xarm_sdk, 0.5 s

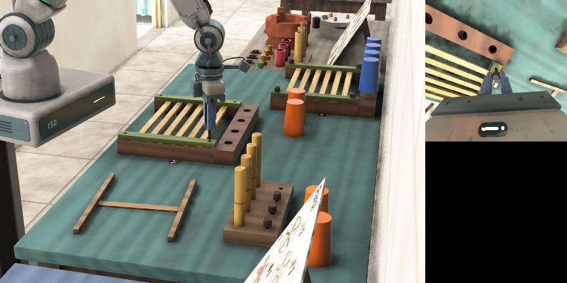R 509 130 881, 0 -1 -100, 68 -73 1, 17. Base. Camera 1252 -1343 1542, -41 82 -40, 89 45 0
arm.set_servo_cartesian([508.5, 129.6, 881.3, 179.7, 0.1, 42.7])
arm.set_gripper_position(128)
base.move(0.0, 0.0, 0.0)

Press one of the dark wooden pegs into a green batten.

arm.set_servo_cartesian([508.4, 129.9, 875.3, 179.7, 0.0, 42.7])
arm.set_gripper_position(0)
base.move(-0.1, 0.0, 0.0)
